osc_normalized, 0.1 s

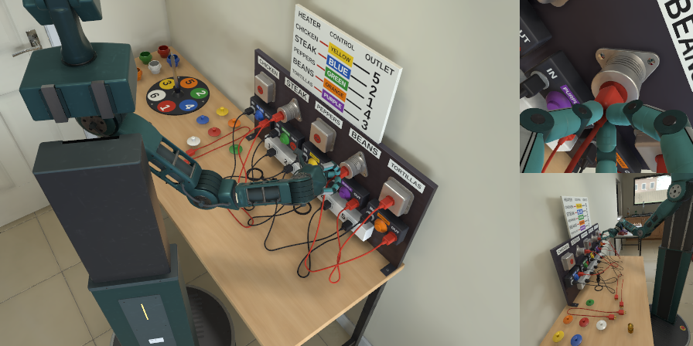R 73 -614 314, 41 -82 -39, -69 -56 46, 7, tips 0 -13 152, 8 5 150, -11 7 150. Base. Camera -791 -232 1308, 67 -11 -73, -15 -99 1

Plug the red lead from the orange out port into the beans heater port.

[-0.006, 0.010, 0.003, 0.004, 0.000, -0.004, 1.00, 0.000, -0.006, 0.001, 0.000, 0.000, 0.000, -0.012, 0.008, 0.007, 0.000, 0.000, 0.000]
